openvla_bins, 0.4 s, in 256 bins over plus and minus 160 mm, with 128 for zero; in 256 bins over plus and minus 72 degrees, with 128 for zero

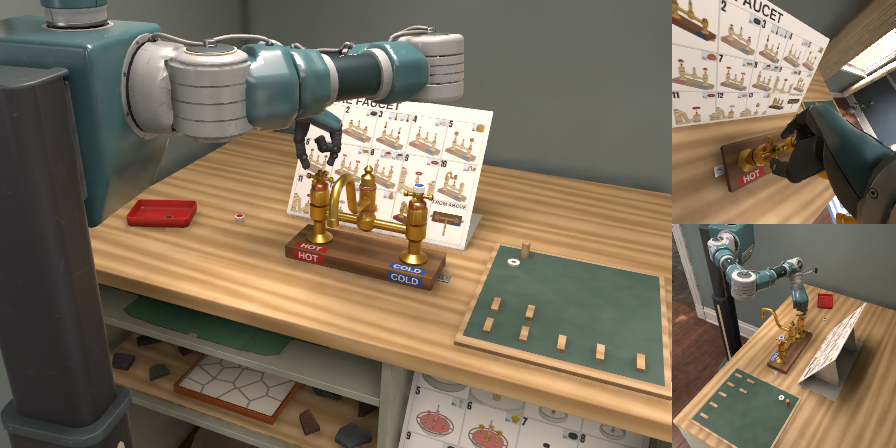R -34 -124 1254, -2 90 44, 93 -15 34, 21, tips 15 21 124, 15 72 125, 6 44 74, -10 40 66, -22 39 59. Base. Camera 1512, 2 -89 -45

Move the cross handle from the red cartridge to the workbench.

129 147 137 128 128 128 52 128 128 128 127 129 128 128 127 128 129 128 128 129 128 128 128 128 128
